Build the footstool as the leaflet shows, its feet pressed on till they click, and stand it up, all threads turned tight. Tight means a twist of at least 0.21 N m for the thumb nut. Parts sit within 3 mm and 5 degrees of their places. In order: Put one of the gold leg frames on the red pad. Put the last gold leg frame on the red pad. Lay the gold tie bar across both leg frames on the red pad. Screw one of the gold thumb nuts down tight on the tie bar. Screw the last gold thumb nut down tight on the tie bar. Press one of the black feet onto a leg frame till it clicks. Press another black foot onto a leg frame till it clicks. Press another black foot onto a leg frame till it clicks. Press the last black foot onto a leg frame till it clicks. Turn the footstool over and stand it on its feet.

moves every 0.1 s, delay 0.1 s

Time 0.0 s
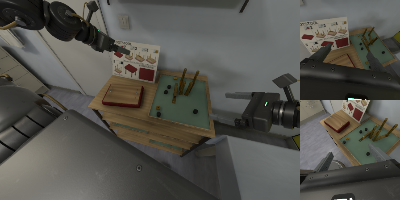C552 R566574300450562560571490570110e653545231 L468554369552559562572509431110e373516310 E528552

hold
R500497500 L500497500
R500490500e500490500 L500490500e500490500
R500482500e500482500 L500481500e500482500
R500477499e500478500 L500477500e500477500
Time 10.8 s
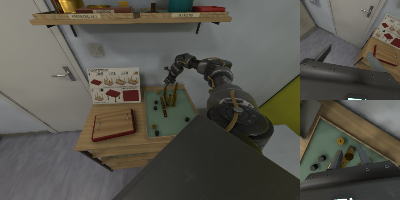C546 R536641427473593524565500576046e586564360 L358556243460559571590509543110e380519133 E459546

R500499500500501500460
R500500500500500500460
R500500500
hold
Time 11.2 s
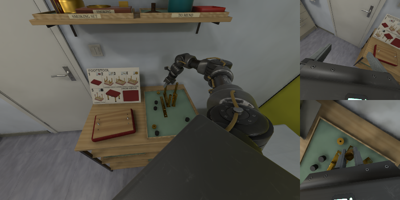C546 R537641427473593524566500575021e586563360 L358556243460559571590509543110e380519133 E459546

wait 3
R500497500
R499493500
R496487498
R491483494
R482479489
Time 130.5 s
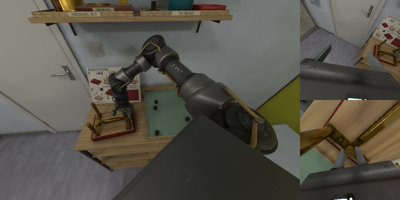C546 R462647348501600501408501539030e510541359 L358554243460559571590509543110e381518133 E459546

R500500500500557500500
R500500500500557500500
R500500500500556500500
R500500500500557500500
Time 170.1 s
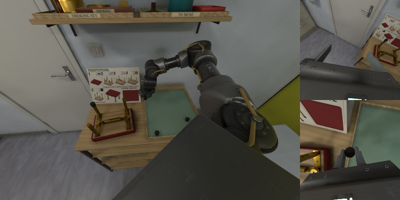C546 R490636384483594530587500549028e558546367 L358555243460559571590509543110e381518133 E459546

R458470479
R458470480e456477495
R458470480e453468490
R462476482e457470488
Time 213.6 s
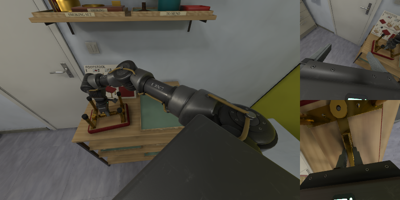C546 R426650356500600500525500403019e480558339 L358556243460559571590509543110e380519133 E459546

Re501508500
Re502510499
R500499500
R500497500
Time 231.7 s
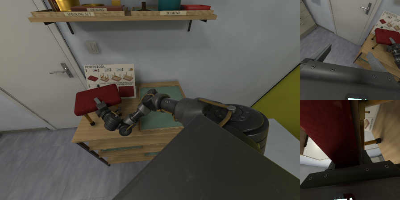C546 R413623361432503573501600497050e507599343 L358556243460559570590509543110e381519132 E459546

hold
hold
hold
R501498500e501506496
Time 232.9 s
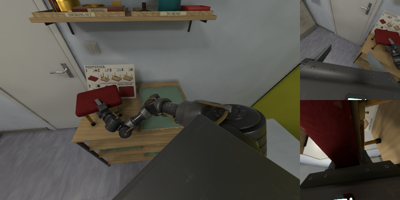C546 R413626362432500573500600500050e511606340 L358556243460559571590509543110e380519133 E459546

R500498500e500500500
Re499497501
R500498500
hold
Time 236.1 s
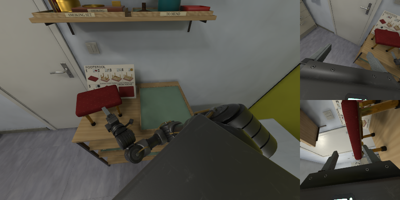C546 R436620337432500573500600500076e532635315 L358556243460559571590509543110e380519133 E459546

hold
hold
hold
hold
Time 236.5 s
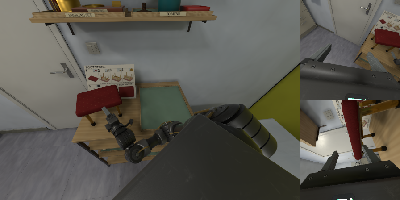C546 R436620337432500573500600500076e532635315 L358556243460559571590509543110e380519133 E459546

done
